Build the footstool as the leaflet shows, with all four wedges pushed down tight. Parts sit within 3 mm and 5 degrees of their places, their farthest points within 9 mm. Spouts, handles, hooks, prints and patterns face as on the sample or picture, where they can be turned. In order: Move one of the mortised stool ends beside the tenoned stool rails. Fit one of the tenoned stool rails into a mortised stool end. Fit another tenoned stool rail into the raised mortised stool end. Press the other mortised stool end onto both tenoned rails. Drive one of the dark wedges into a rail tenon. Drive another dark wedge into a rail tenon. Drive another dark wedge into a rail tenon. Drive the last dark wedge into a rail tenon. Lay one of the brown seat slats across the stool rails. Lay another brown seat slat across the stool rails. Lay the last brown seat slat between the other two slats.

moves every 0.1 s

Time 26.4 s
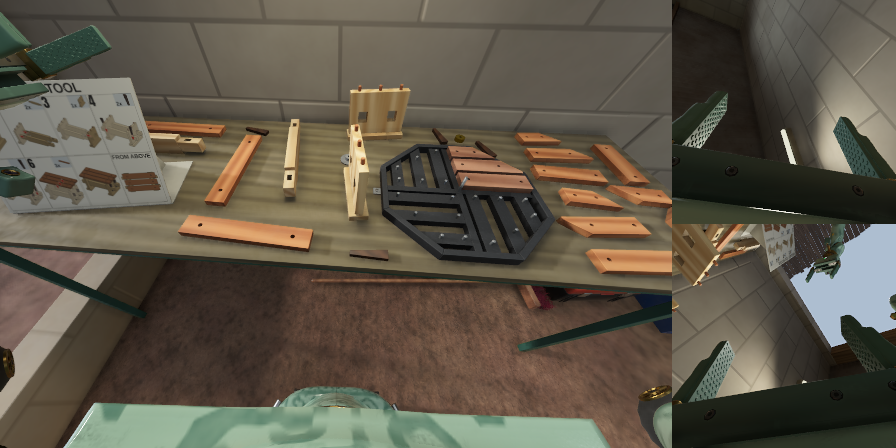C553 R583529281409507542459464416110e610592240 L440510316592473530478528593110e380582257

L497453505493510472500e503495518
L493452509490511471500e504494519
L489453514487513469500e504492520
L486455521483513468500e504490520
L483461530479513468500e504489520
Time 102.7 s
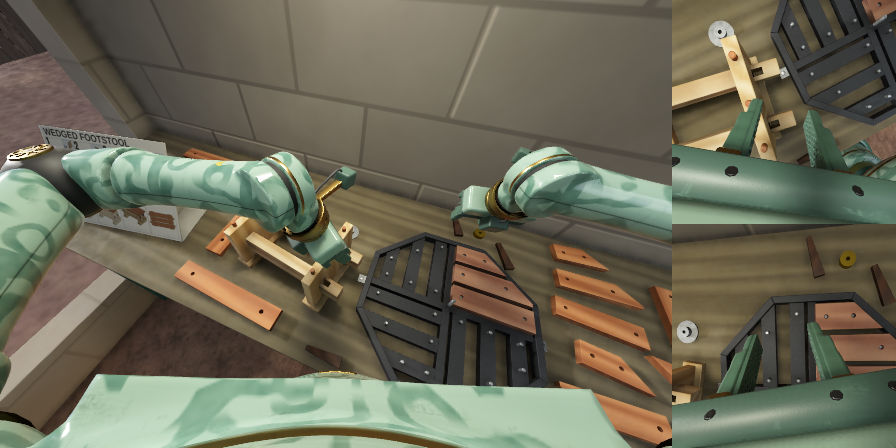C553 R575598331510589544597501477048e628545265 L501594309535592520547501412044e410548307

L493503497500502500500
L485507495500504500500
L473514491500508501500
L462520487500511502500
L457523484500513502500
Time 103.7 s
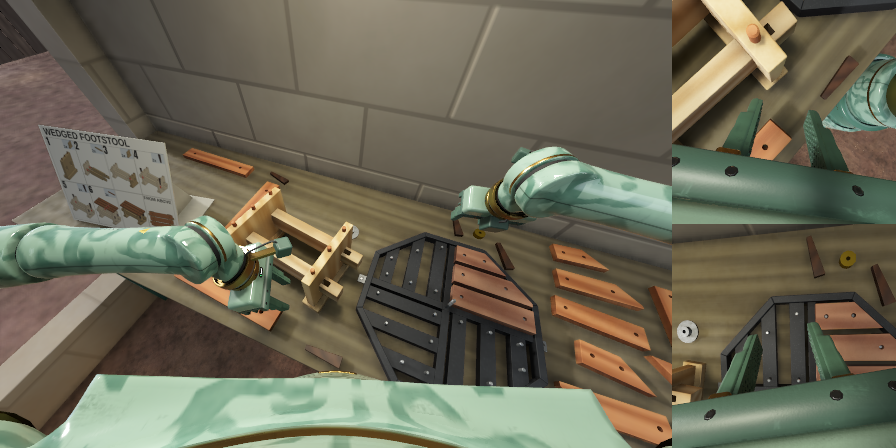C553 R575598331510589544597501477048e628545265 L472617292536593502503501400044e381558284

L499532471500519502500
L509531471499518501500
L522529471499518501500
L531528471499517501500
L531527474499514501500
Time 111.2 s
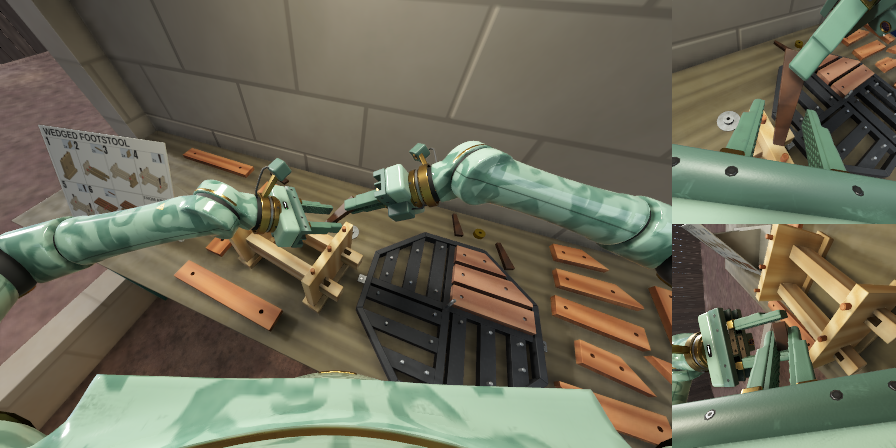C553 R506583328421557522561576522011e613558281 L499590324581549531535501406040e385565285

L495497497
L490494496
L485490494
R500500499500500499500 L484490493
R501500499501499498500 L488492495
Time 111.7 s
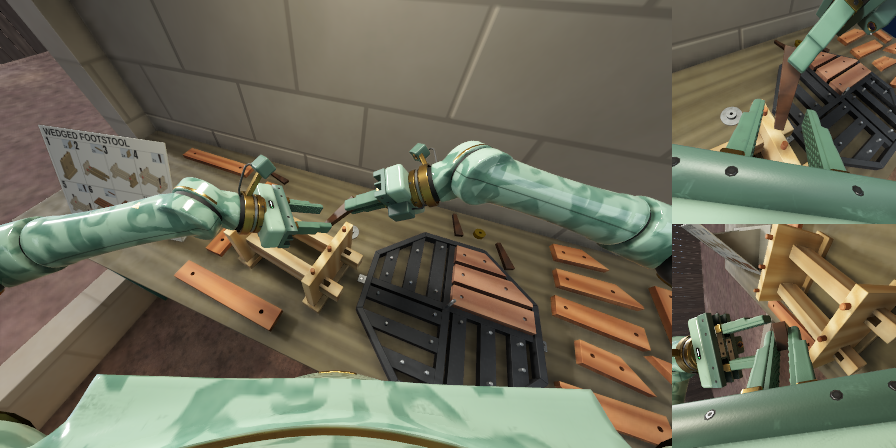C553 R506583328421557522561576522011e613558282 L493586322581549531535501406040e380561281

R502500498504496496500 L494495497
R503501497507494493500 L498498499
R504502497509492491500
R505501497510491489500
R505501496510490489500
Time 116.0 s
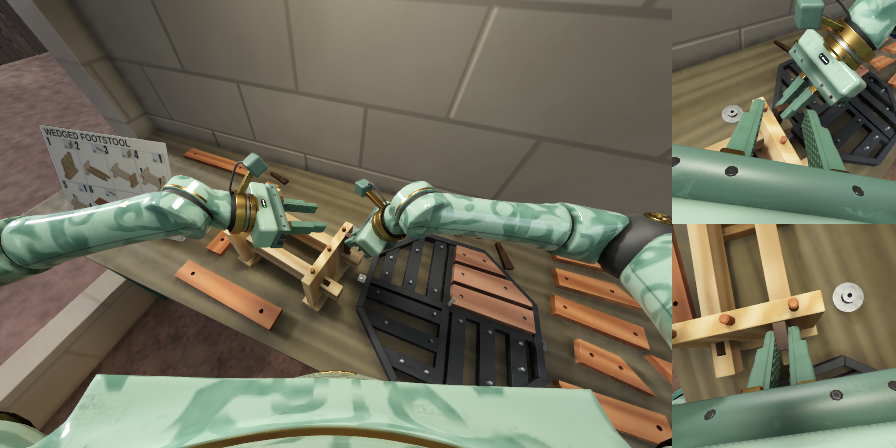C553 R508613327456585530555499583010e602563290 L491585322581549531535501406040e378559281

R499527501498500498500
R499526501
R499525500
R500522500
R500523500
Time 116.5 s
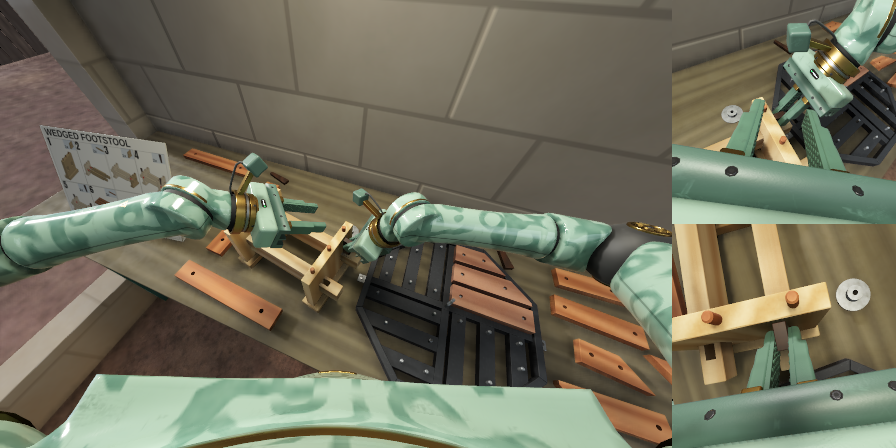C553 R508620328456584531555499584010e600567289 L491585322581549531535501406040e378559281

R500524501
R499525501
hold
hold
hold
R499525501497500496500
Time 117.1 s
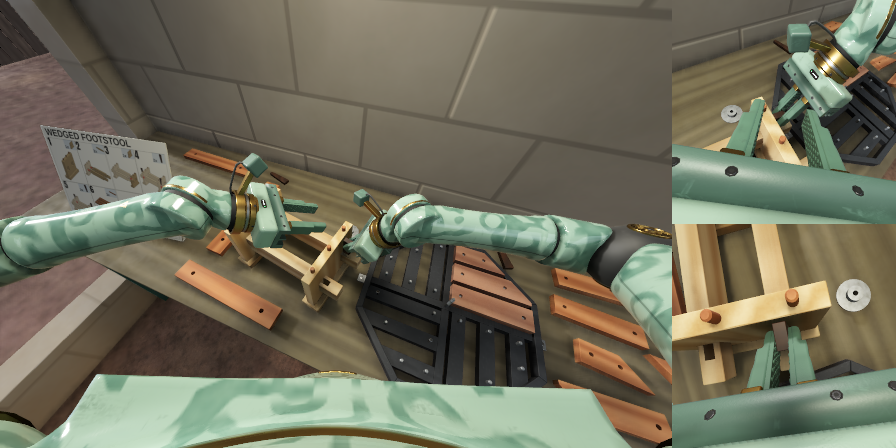C553 R508620328455584531555499584011e601567289 L491585322581549531535501406040e378559281

R499527501
R498530501497500495500
R498533502
R499501503499500500500
hold
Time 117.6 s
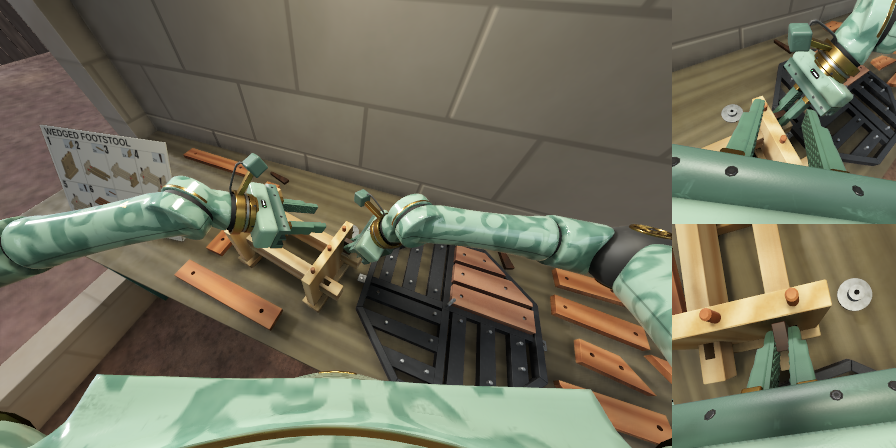C553 R508620327455584530555500584010e601567288 L491585321581549531535501406040e379559280

hold
R500501499501500500500
hold
L500501500
hold
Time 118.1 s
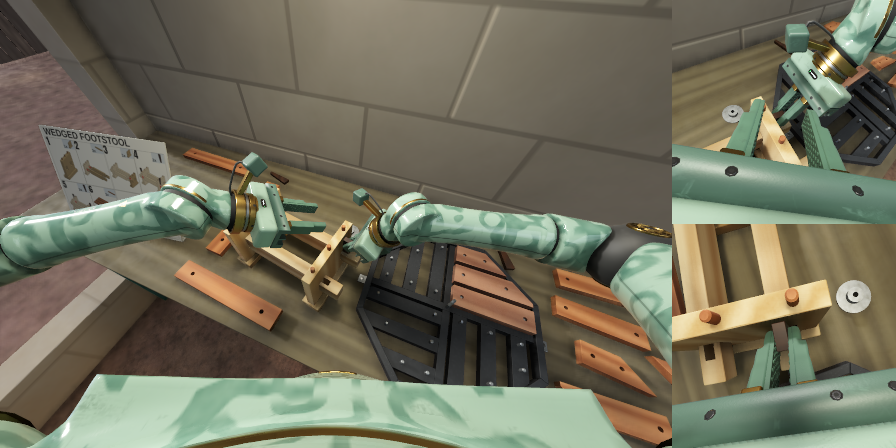C553 R508620328455584530555499584010e601567288 L491585321581549531535501406040e378559280

R501501499500500499500
R501501499499499498500
R501501499499499497500
R502500499499499496500
hold
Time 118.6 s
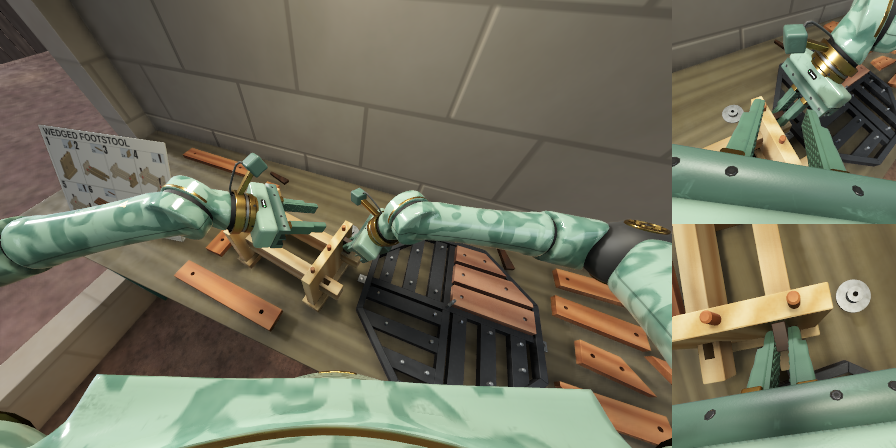C553 R508620328457586529553498585010e600566289 L491585321581549531535501406040e378559280

R502500499499500497500
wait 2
R502501499
R502502499
R502504499
R502506499498500497500
R502509499
R502511499
R502512499
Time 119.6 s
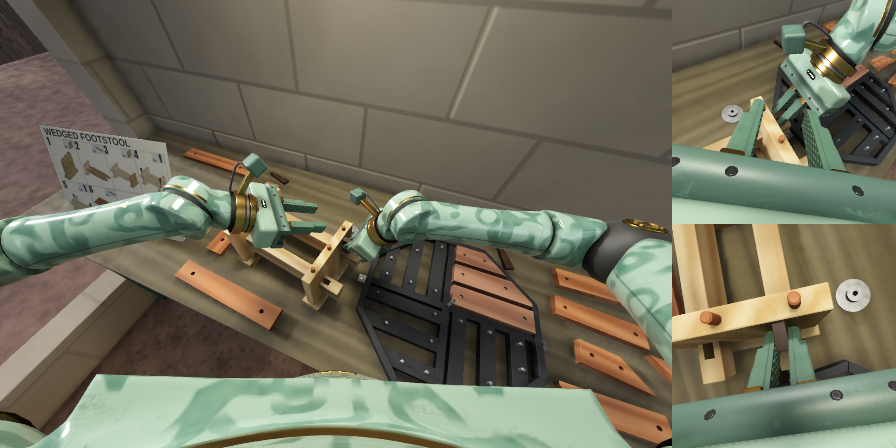C553 R508620328458586529554498584010e599566290 L491585322581549531535501406040e378559281

R502512499
hold
hold
R502511499
hold
R501512499498500498500
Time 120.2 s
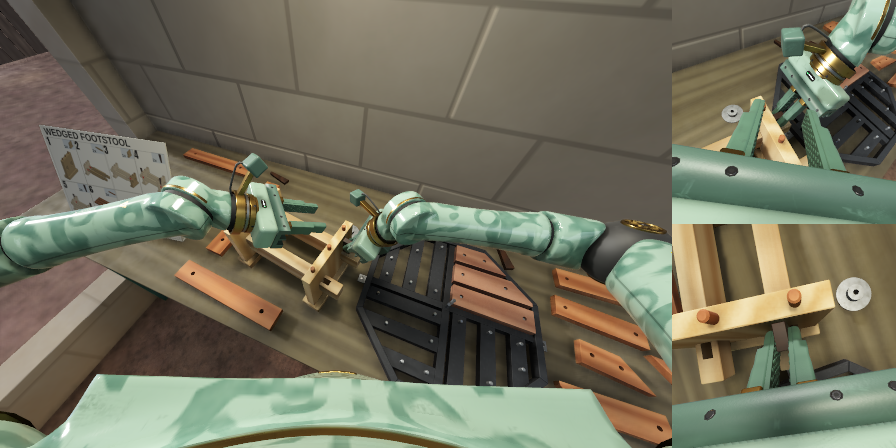C553 R508621328458586529554498584010e599567290 L491585322581549531535501406040e378559281

R500512499498500499500
R500512499499500500500
hold
hold
hold
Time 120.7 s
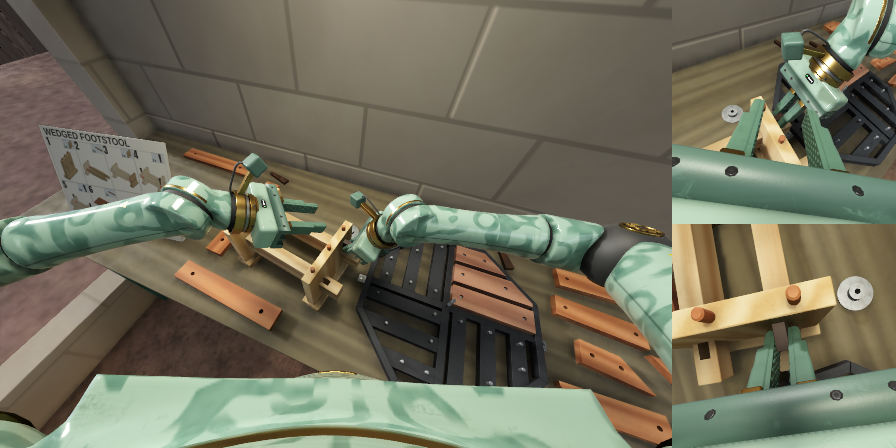C553 R508622328457586529554498584010e599567289 L491585322581549531535501406040e378559281

hold
R500509499
R500510500
R500513500
R500515500499500499500
R500515499
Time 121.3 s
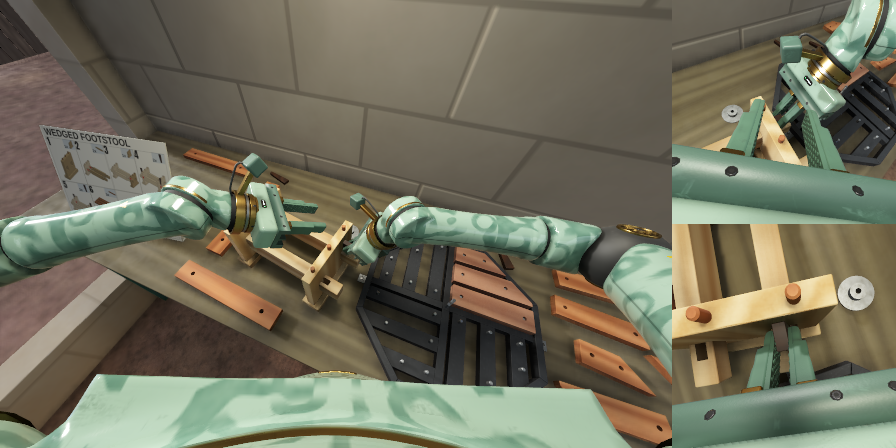C553 R508624328457586529554498584010e599568289 L491585322581549531535501406040e378559281

R500513499499500500500
hold
hold
R500511500
R500512500
R499513500499499499500
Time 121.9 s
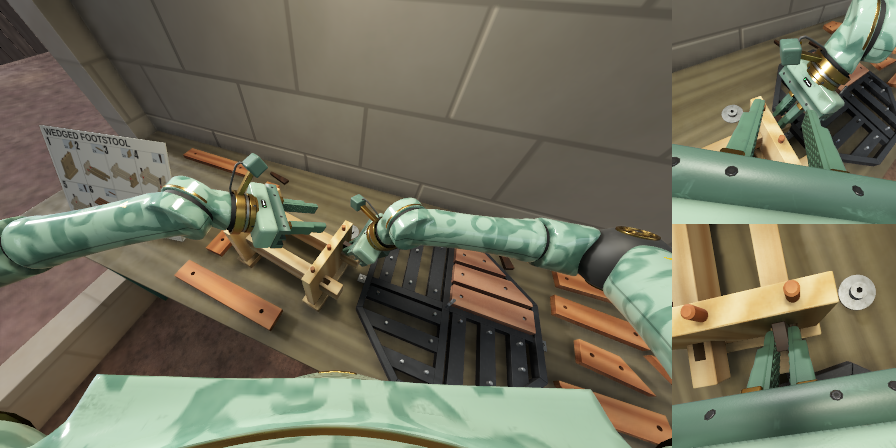C553 R508625328457585529554498584010e599569289 L491585322581549531535501406040e378559281

hold
R500511500498500499500
hold
R500510500499500499500
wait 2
R500509499
R500508499
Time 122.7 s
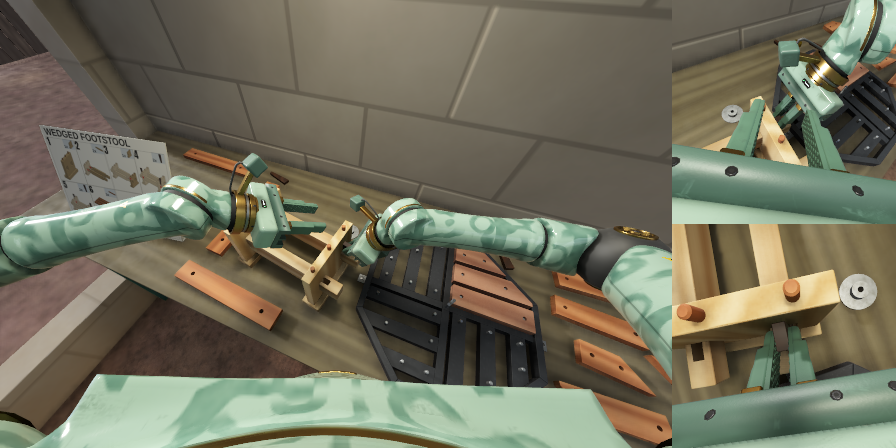C553 R508625328457586528553499585010e599569289 L491585322581549531535501406040e378559281

R500506499500500500500
R500504499
R501503498
R501502498501500500518
hold
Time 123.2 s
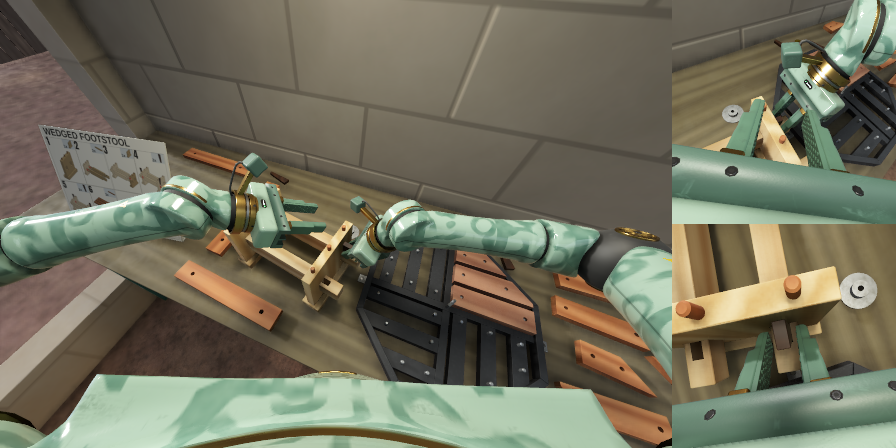C553 R508626327457586529553498585028e599569288 L491585321581549531535501406040e378559280

hold
hold
R500499500
R502494499
R506488497500500500510
R513482493499502500500
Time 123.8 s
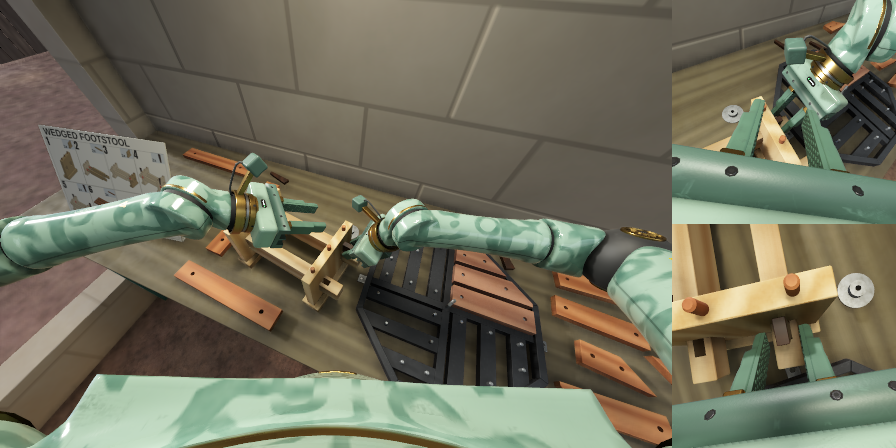C553 R509623327457585529553498585038e601568287 L491585321581549531535501406040e378559280

R520479491499504500504
R530485490499508500500
R538495492499512500500
R544505497498516499500
R546511502498517499500
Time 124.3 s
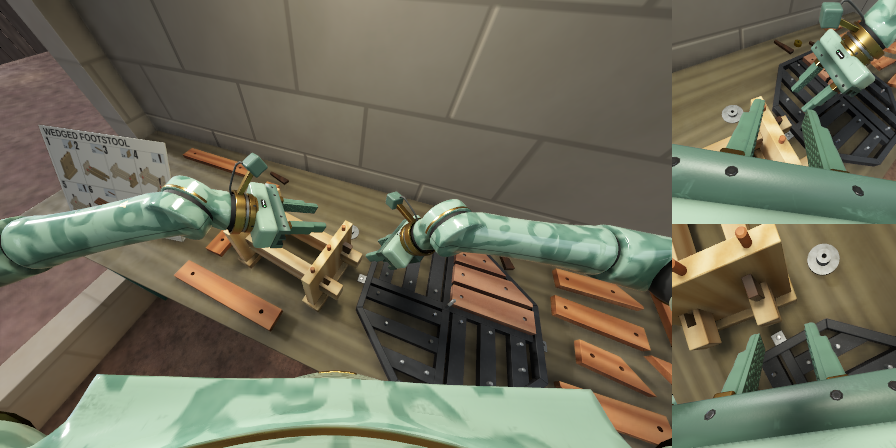C553 R526618323463586535568499573042e614563278 L491585322581549531535501406040e378559280

R547513509498518499500
R547512513498518499500
R549512515498518499500
R547512517498517499500
R545512521498517499500
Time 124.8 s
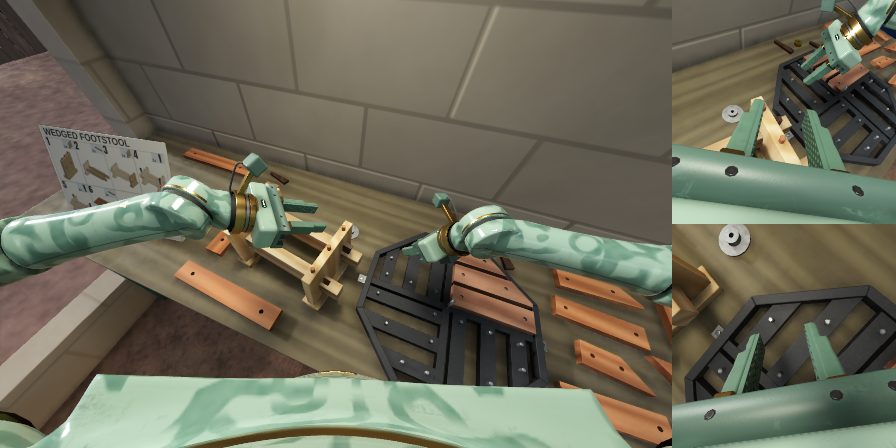C553 R553625329477588541588501547042e623560267 L491585322581549531535501406040e378559280

R544511526499516499500e504493497
R542510531499515499500e500495502
R540510534498515499500
R539510534498515499500
R539510535499515499500
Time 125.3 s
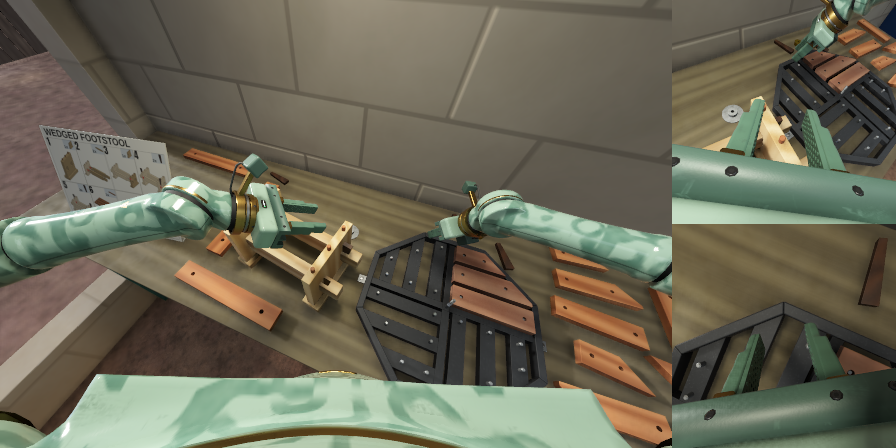C553 R576631345491590543598501519042e623559268 L491585322581549531535501406040e378559280

R539509535499515499500
R540509535499514499500
R538510534499514499500
R536511532499514499500
R529512527499511499500
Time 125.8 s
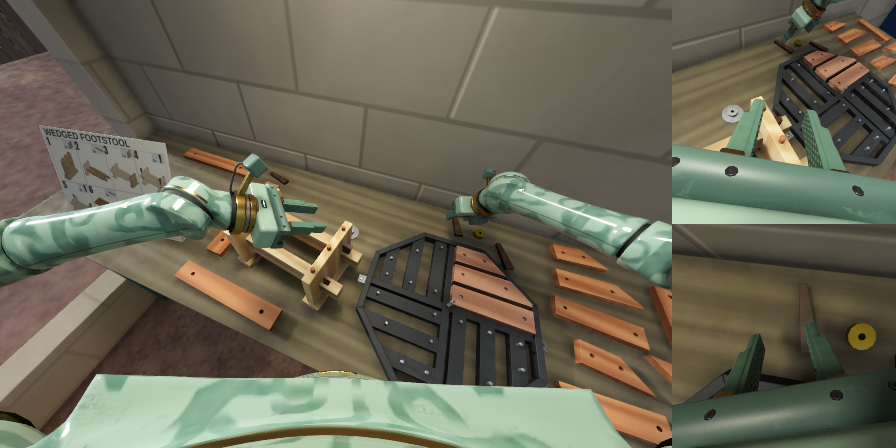C553 R598637363503591541600500492042e616562276 L491585322581549531535501406040e378559280

R520513520500507499500
R511512511500504499500
R504509505
hold
hold
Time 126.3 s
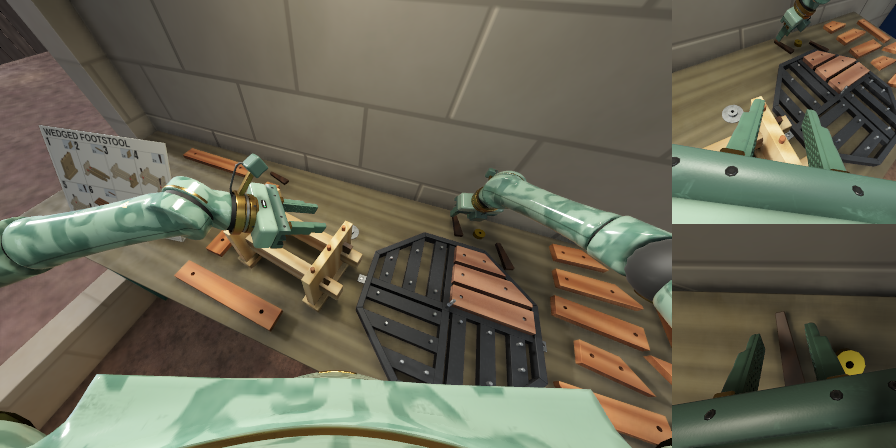C553 R604642369507591540599499485042e610565281 L491585322581549531535501406040e378559280

R499500499
hold
hold
R500502500
R500506501
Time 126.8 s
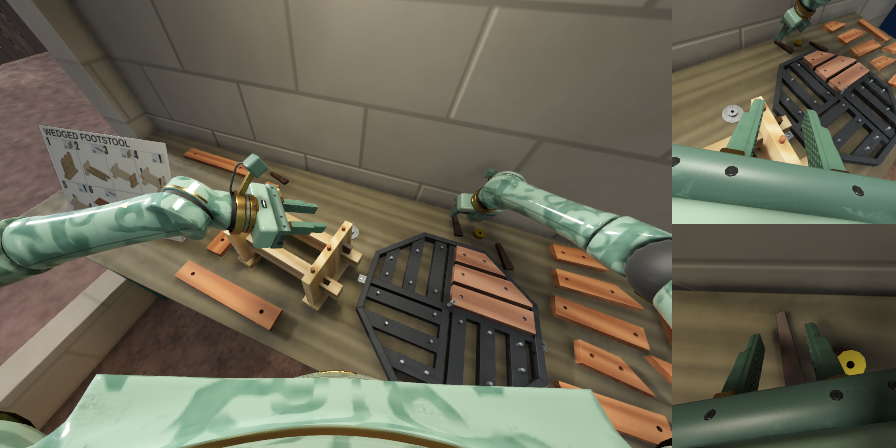C553 R604643369507591540599499485042e610565281 L491585322581549531535501406040e378559280

R499511502
R499514502
R500515501
R501512501
R500508501
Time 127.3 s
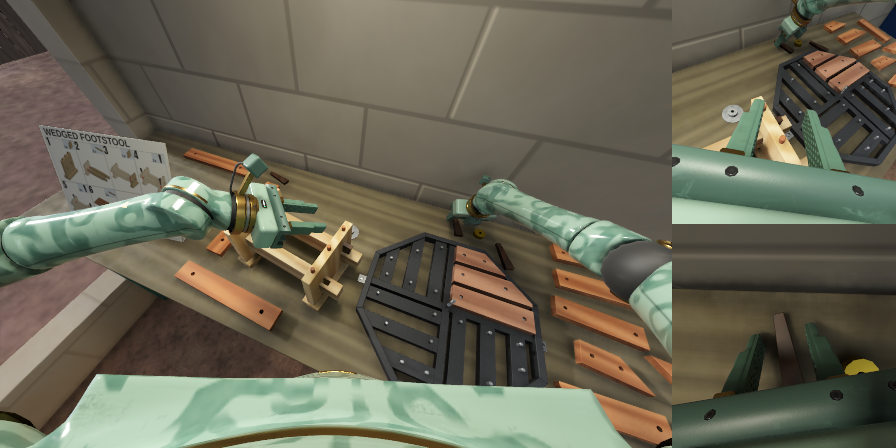C553 R604650370507591540599499485042e606569283 L491585322581549531535501406040e378559280

R500504500
hold
hold
R500500500500500500460
R500500500500500500460
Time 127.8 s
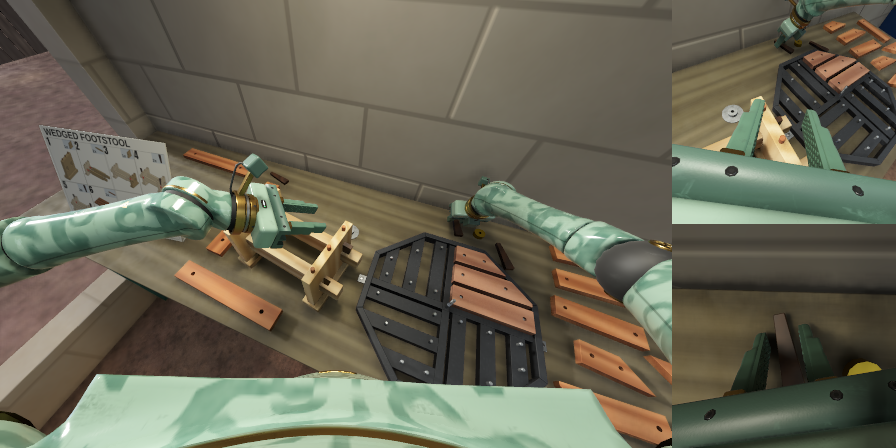C553 R604651370507591540599499485017e605570283 L491585322581549531535501406040e378559280

R501500500500500500469
hold
hold
hold
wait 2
R499495498 L502499501501501501497
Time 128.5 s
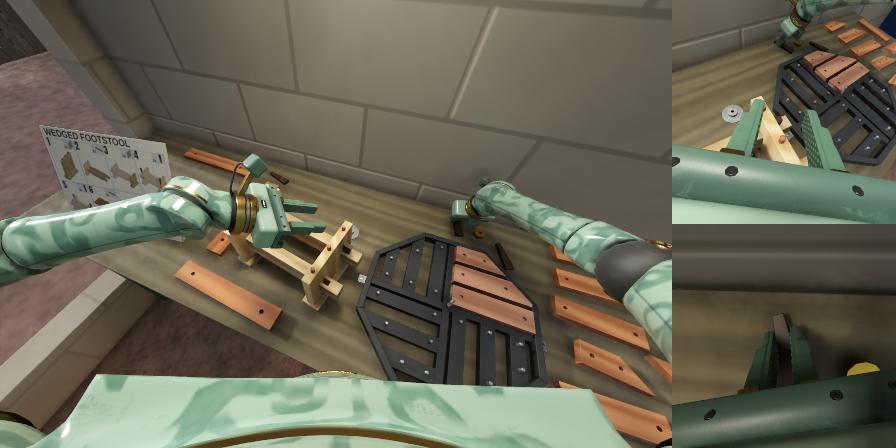C553 R604651370507591540599499485014e605570283 L491585322581549531535501406040e378559280

R497488497499501500500 L503499502503502503500
R490479495497503502500e510487500 L506499503506504507500
R481473493494504504500 L508499505508506510497
R471472491490507505500 L510499507509507511500
R461474490488509506500 L511499508510507512500
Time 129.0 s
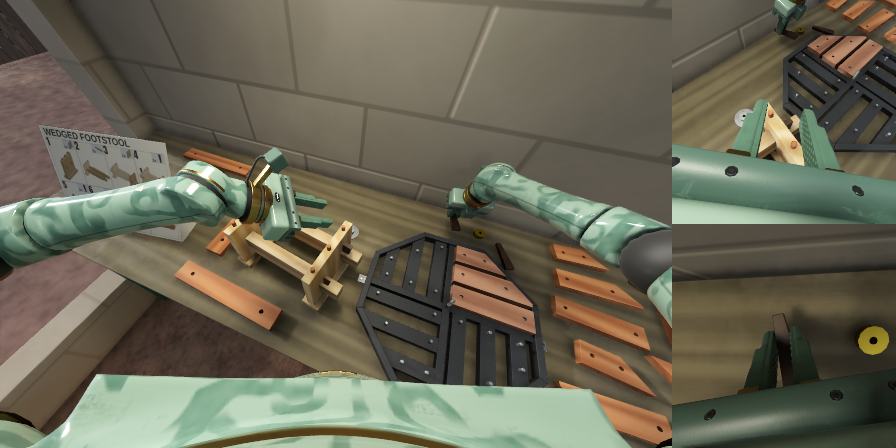C553 R594639367505595530597503476014e608564283 L495585324576557530524518405034e383558287

R456476490486510507500 L511499508511507513500
R455476490486510508500 L511499507511508513496
R454476489486510508500 L512499508511508513500
R454476489485510508500 L512498508511508513500
R454476489485510508500 L511498508511507513500
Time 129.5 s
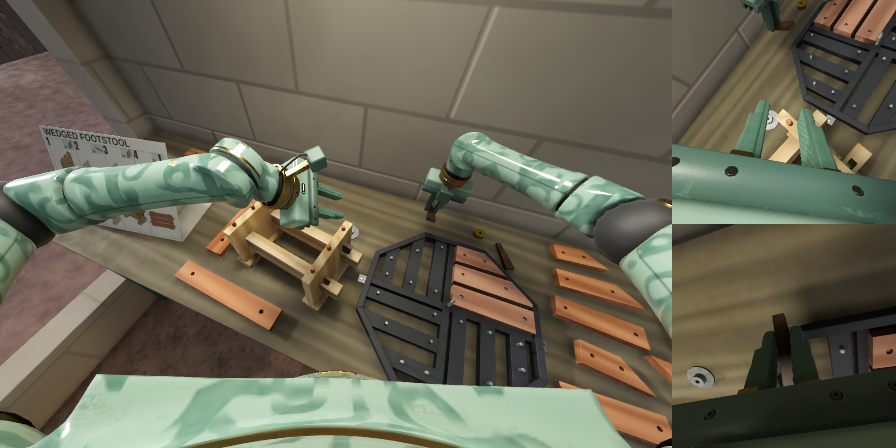C553 R570626362494600505590508457014e601558292 L502585329566568533502542409030e394553298

R453475489486510508500 L511498508511507513500
R454475489486511508500 L511498508511508513500
R454476489486511508500 L511497508511508512500
R454476490486510508500 L511498508511508512500
R455475490486510507500 L511498508511507513500
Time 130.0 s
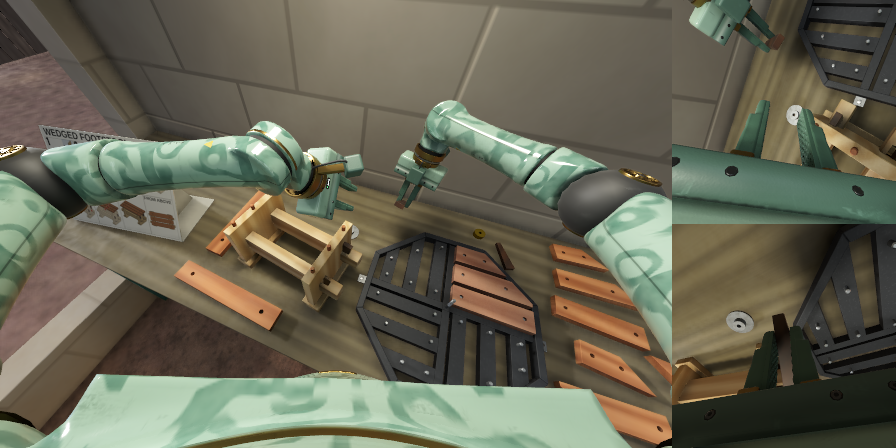C553 R545613357478596483578507438014e589553300 L508584334554575539478557421030e405547306

R458476490487509507500 L511498508510507513500
R463479491489508507500 L511497508510508513500
R473485494492506505500 L511497508511508513500
R483490497495504503500 L511497508511507512500
R492496498 L511500509510507511500
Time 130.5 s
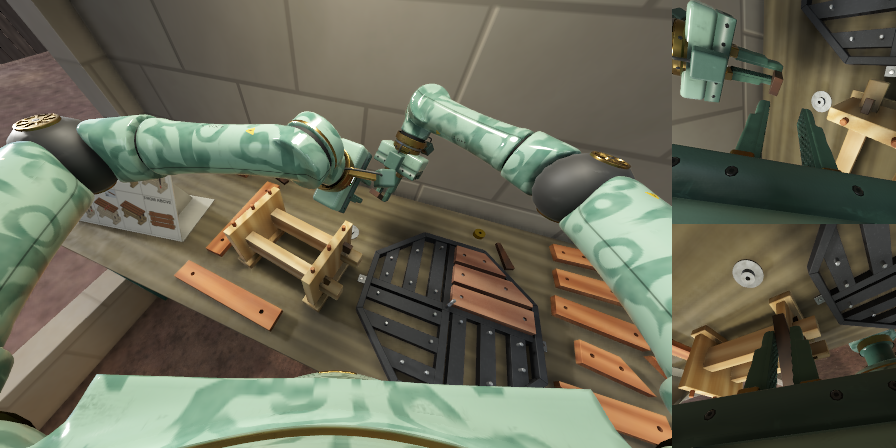C553 R529605354467590472570503428014e579550305 L514583338542577547453563438030e418540311

L512502510509506510500
L511507511506504507500
L509510511504503504500
R500499499 L506510508
R500499499499500500500 L504507505
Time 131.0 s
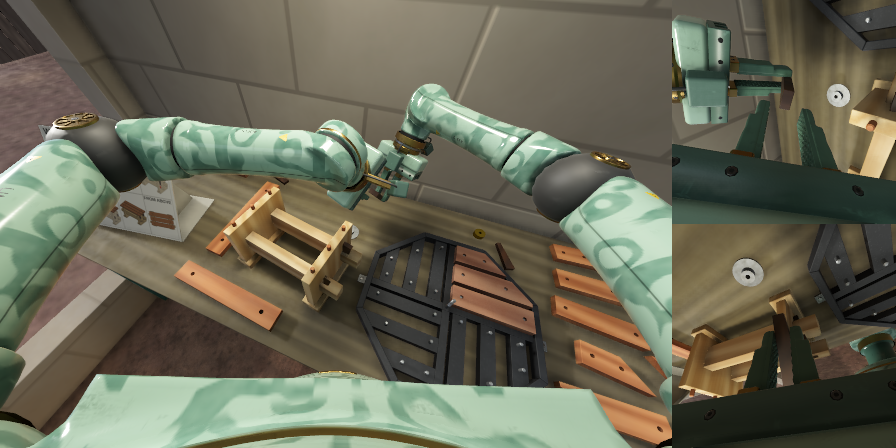C553 R529605354466590472570503428014e579550305 L519588344538577551443563447030e426541313

L502503502
R500500500500500500500 L501501500
hold
hold
R500499499 L501502501
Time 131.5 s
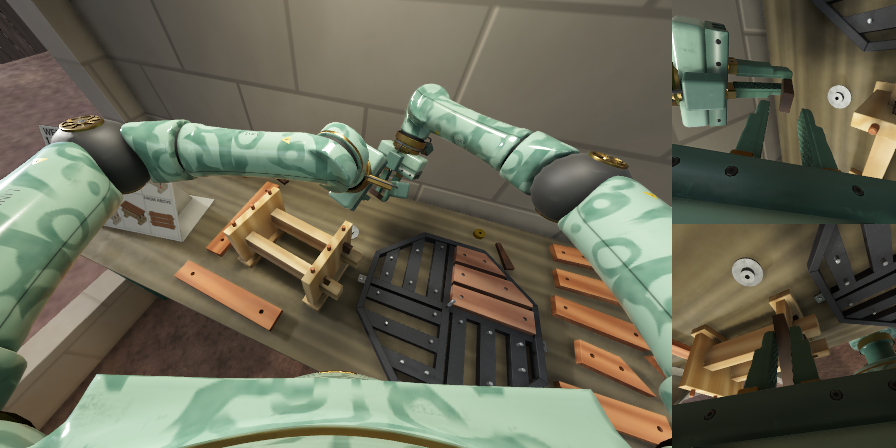C553 R529605354466590471570503428014e579550305 L520588344538577552444563447030e427542313

L502505502500499500500
L504510505
L506514508500499500500
L508514509
L507513508
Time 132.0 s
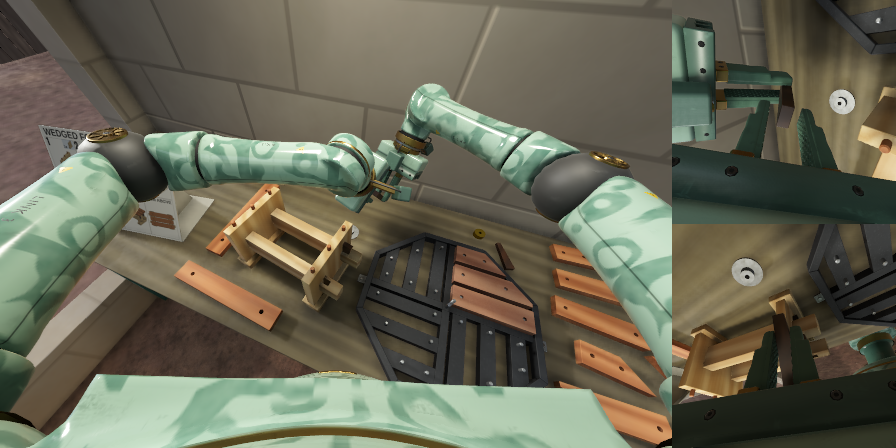C553 R529605354466590471570503428014e579550305 L523595348537577552444563446030e430546313

L504509505501500500500
L502505503
hold
hold
L500499499500500500470
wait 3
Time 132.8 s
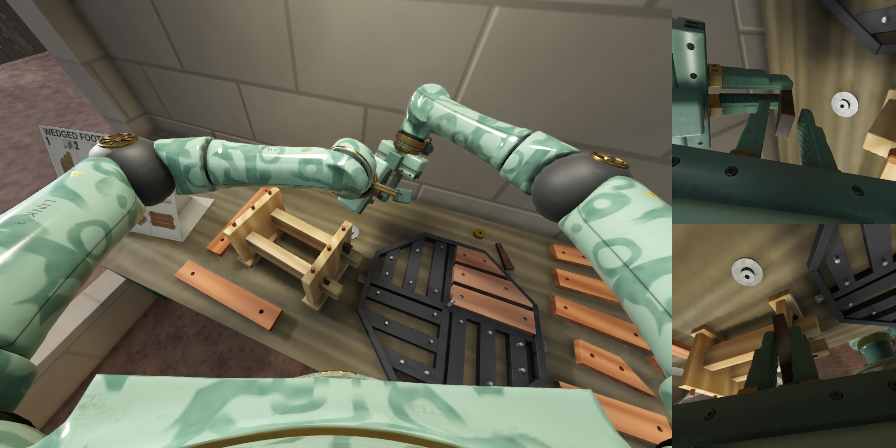C553 R529605354466590471570503428014e579550305 L524597350537577552444564447030e432547312

hold
hold
hold
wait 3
R500499500500500500526
hold
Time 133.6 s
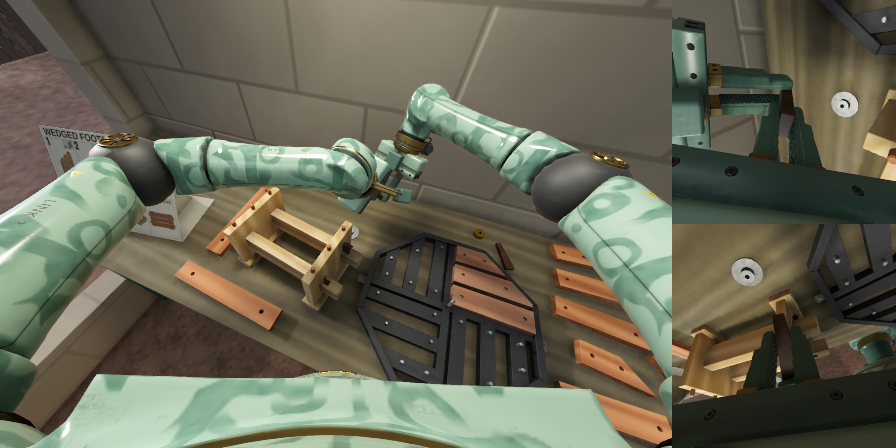C553 R529605354466590471570503428029e579550305 L524597350537577552444564447011e432547312

hold
R499500499
R501497500
R503492502
R510486503502499500500
